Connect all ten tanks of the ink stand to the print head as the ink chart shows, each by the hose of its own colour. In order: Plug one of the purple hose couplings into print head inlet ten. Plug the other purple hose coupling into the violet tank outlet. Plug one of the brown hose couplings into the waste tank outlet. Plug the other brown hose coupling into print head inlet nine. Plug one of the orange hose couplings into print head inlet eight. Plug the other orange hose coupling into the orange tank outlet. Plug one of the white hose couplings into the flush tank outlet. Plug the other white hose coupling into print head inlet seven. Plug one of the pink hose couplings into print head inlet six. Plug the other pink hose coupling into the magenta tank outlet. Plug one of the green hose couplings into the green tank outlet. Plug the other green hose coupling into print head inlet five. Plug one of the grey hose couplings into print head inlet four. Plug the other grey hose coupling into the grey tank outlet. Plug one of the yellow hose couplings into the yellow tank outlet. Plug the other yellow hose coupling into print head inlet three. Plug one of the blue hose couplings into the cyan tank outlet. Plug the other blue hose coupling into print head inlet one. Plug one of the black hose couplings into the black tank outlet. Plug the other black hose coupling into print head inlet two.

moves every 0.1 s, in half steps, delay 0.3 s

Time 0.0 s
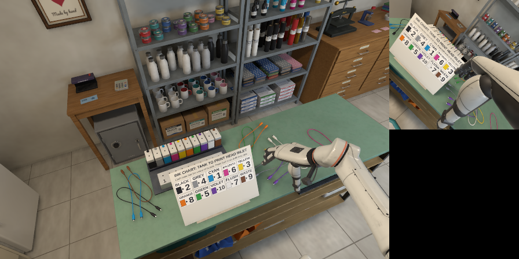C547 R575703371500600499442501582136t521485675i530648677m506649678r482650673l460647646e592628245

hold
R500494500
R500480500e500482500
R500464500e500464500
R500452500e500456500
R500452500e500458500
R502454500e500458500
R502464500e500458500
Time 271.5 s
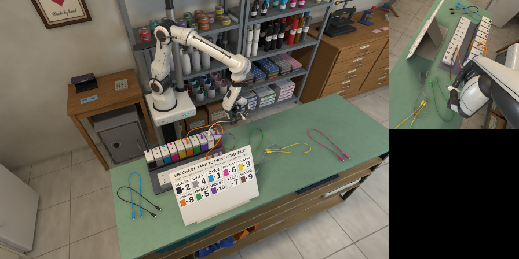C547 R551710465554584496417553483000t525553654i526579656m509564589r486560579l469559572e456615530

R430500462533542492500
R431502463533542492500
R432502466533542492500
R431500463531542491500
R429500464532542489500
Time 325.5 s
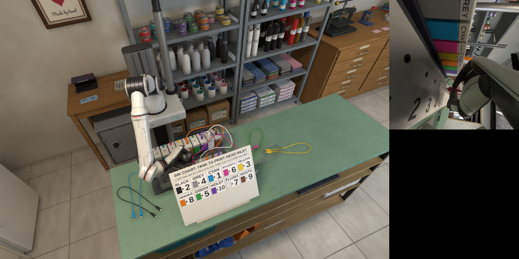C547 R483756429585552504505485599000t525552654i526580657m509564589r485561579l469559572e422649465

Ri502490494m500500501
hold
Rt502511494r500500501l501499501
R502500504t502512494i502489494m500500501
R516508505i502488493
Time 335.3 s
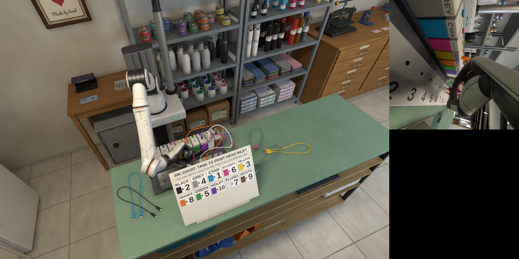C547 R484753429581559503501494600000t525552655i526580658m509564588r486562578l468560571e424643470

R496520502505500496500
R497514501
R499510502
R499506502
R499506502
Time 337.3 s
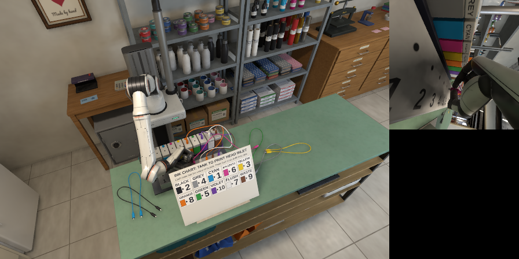C547 R483760429583555504501491600000t524552655i526580658m509564588r486562579l468560572e423649465

R499510502t503517492i503484491
R499510502t503519490i503481489
R499510502t504521489i504479487
R498512499t505522488i501476484
R498512499t506523487i502475483
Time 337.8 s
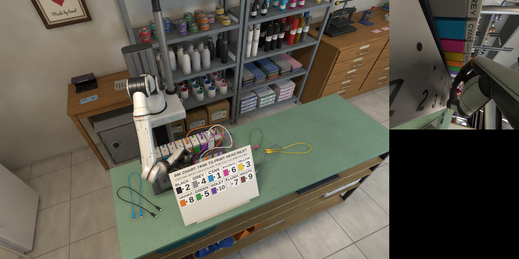C547 R483761429583555505501490600000t525553655i528580658m509564588r485562579l468560572e424650464

Ri506475484
hold
hold
hold
hold
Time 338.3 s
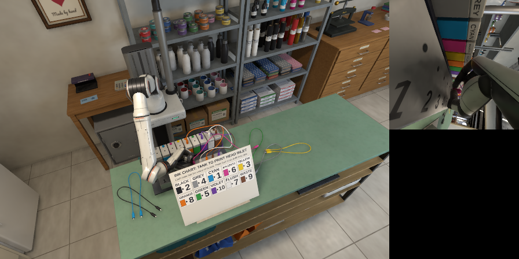C547 R483762429583555504501491600000t524553655i526580658m509564588r485562579l468560572e424651464

R503508499
R505508499
R503508499
R497506501
R495506501
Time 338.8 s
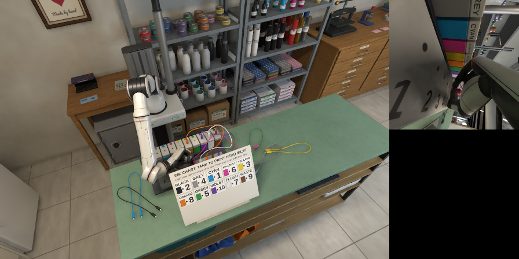C547 R483762429583555505501491600000t524553654i526581658m509564588r485562579l468560572e424651464

R492508502
R495508501
hold
R499508502
R500508500
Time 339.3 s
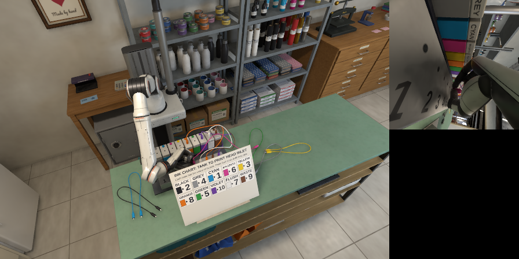C547 R483762429583555504501491600000t524553655i526580658m509564588r485562579l468560572e424651464

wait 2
R494510499
R492510498
R496508500t504523487
R500508500
R505510503
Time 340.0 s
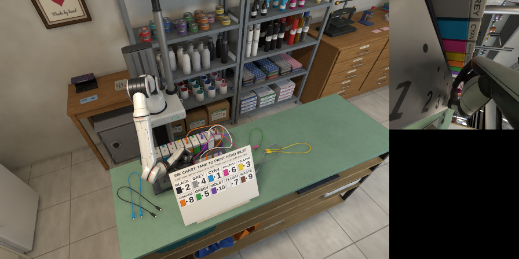C547 R483762429583555504501490600000t523554655i525581658m509564588r485562579l468560572e423651464

R509508505
R505508503
R503510502
R500510500
R498510499
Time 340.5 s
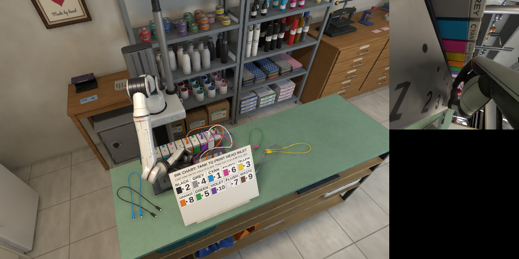C547 R483762429583555504501491600000t523553655i526581658m509564588r485562579l468560572e424651464

hold
hold
R499500502
R499486502
R500472500
R500462500t504521488i505477486
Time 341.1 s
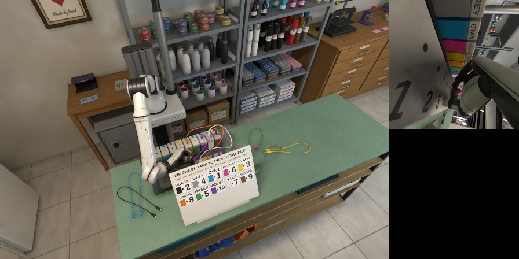C547 R483762429583555505501490600000t523553655i525581658m509564588r485562579l468560572e424651464

R499464502i505478486
R499470502t504516491i504482489m500501499l500501499
R499482502t503512493i503486491m500501498r500501498
Rt502510494i502487492m500500499r500500499
Rt501511494i500488493l501499501
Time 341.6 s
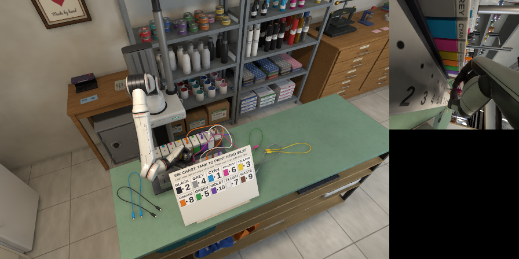C547 R483756429583555504501491600000t523553655i526580658m509564588r485562579l468560572e423647467

Rm500499501r500500501
Rm500500501r500500501
R499496502
R499482502
R499464502
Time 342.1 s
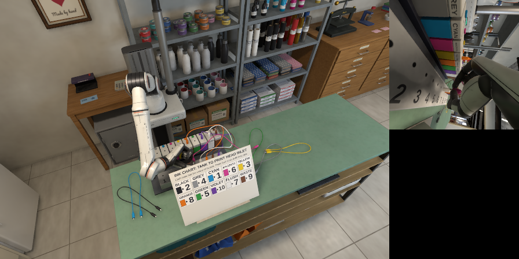C547 R483754429583555505501491600000t524552655i526580658m509564587r485562578l468560571e423646467

R499444502
R502432504
R506416509t502513494i502487493m500500501
R513404513t503515492i503485491
R526396523498498499500t503518491i503483490
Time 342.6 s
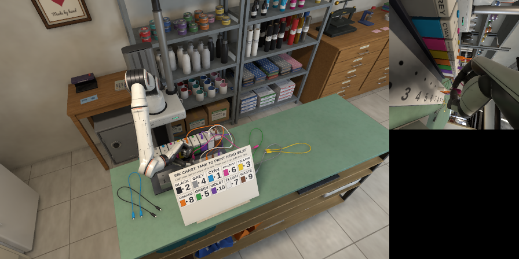C547 R483747429583555504501491600000t524552655i526580658m509564588r486562579l468559572e423642470

R539396533496494500500t504520489i504481488
R552398541480482502500t504522488i505479487
R561406546465470504500t504525486i505477485
R568416550459464506500
R569424551457462505500
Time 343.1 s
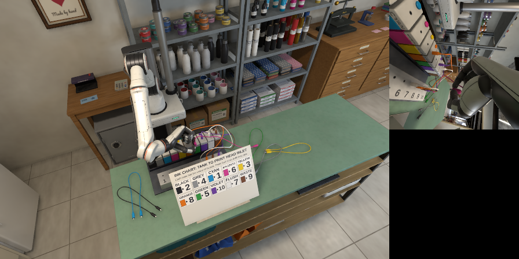C547 R489721433583556504500493600000t524552655i526580658m509564589r486562579l468559572e424629484

R569436549457460505500
R569440549457460505500
R571446550458462503500
R573448549460462501500
R574454547460460501500
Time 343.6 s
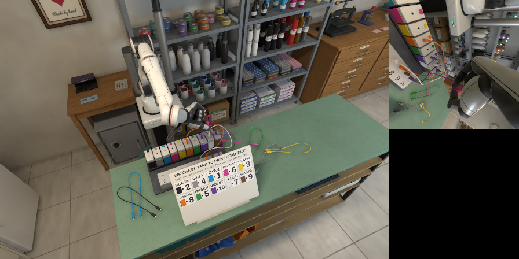C547 R507700446578562507468530590000t523553655i526580658m509564589r486562579l468559572e429618505

R574458547460460501500
R578460549459460499500
R578462549458462496500
R582464550458462496500
R584468551458460496500
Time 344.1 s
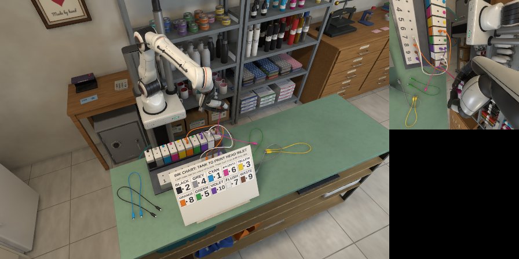C547 R527688459573568510439558554000t523553655i526580658m509564589r486562579l468559572e434615517

R589478554458460496500
R589488554460462497500
R594498554460460497500
R595508555460460497500
R599522557461460500500
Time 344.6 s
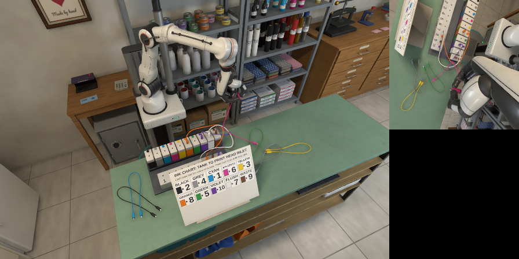C547 R550680473570570511429571502000t523553655i526580658m509564589r486562579l468559572e439614524

R599536557461460500500
R595550552462460501500
R588558548464462502500
R583566545466464503500
R581574544466464503500
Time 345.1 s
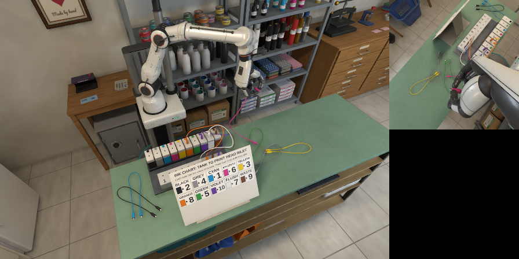C547 R577685488566575510439561450000t523553655i526580658m509564589r486562579l468559572e452619529

R576582541467464504500
R571588538470466503500
R565594532472468504500
R561602527474468505500
R555606521475470506500
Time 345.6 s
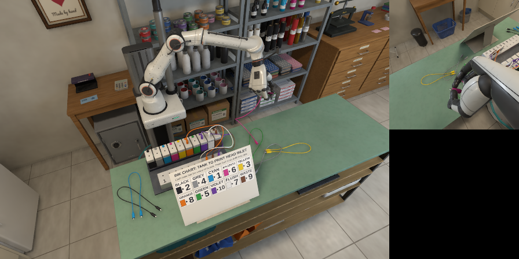C547 R600703501558581508461536415000t523553655i526580658m509564589r486562579l468559572e469628534

R547608519478474505500
R541614513480476506500
R536614510482476506500
R533616508487478506500t506524485
R528612508488484504500
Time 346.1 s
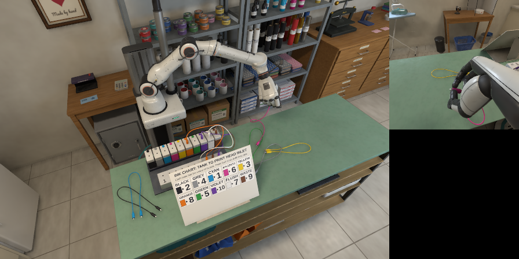C547 R616730509551586504487513402000t523553655i526580658m509564589r486562579l468559572e484643539

R523606505492490502500
R517598503
R508582498
R502570497
R499552495
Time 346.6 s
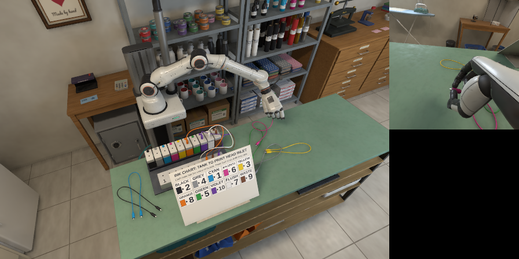C547 R626761513544590502505500400000t524553655i526580658m509564589r486562579l468559572e496663541

R496540495t504523487i504478487
R495520497t504524486i504478486
Rt504520489i503481489m500500499
Rt503516491i502485491m500500497r500501498l500501499
Rt503511494i500489494m500500498
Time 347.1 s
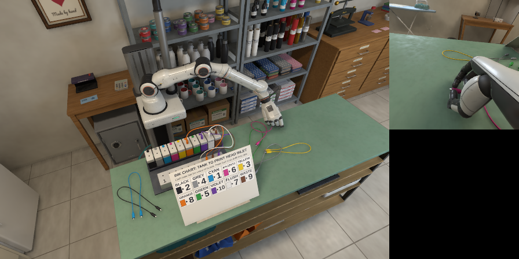C547 R628777513545589502505500400000t524553655i526580658m509564589r486562579l468559572e500675541

Rr500500499l501500500
Rm500500501r500499501
hold
R497498498
hold
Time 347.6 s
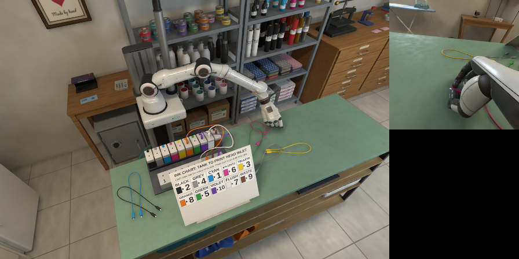C547 R627779512545589502505500400000t525553655i526580658m509564587r486562578l468560571e500675541

hold
R497496501
hold
Rt501506497i501494497
Rt501500500i500499500
Rt500499500i500501500
Rt500498500i500502500
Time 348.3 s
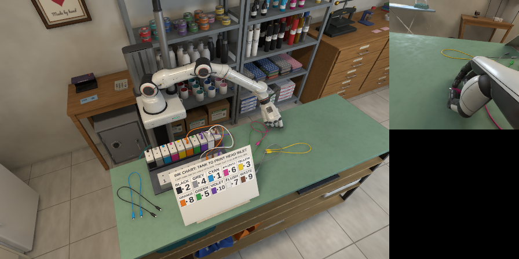C547 R627779512545589502504500400000t525553655i526580658m509564588r486561579l468560572e500675541

Rt500498500i500503500
Rt500497500i500503500
Rt500492500i499509499m500498506r500498505l501498505
Rt499488501i498511499m500499508l500498504
Rt499491500i498509499m500499508r500497510l501497508
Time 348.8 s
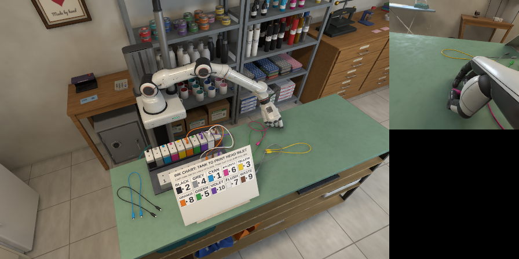C547 R627779512545589502504500400002t525550655i526582658m509564588r486561579l468560572e500675541

Rm500500509r500499506l501499504
Rm500500508r500500505
Rm500499507r500500503l501500502
Rt500501500m500500503r500500503l500500502
Rm500500502r500500503l500500502
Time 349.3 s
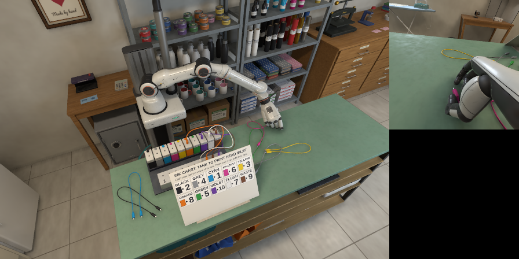C547 R627779512545589502505500400018t524539655i524594657m509563599r486558588l469556579e500675541

Rm500500502r500500502l500500502
Rr500499502l500500502
R497494501l501500502
R497490501
R493478500l501499501
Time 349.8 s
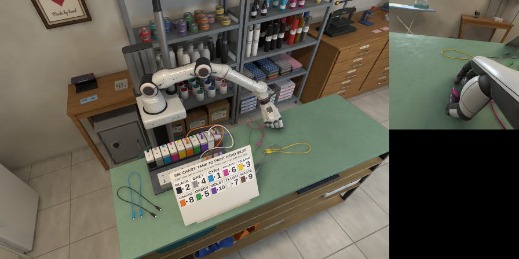C547 R627779512545589502505500400017t524540655i524594657m509562605r486558592l469556582e500675541

R484464500l500499501
R467452496
R448446497
R438450495
R435464496
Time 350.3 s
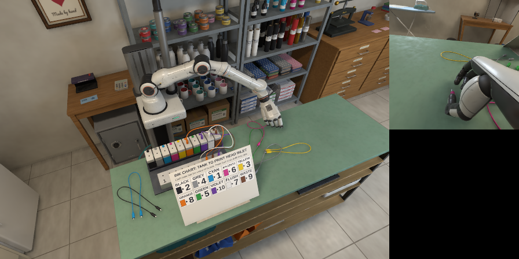C547 R625773512545589502505500400017t524540655i524594657m509562606r486557593l470555584e499670541

R451482496
R476492497
R494498499
hold
hold
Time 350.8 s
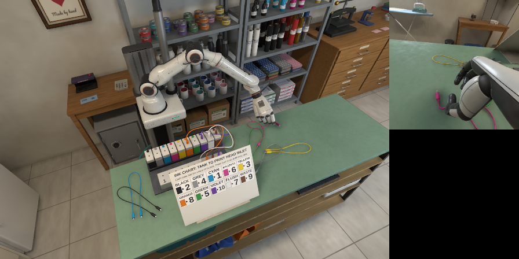C547 R612764511546589502505500400017t524540655i524594657m509562606r486557593l469555584e490651540

R496498500
R494498499 B500502500
R492498498 B500503500
R489498498 B500505500
R484498495 B500507500
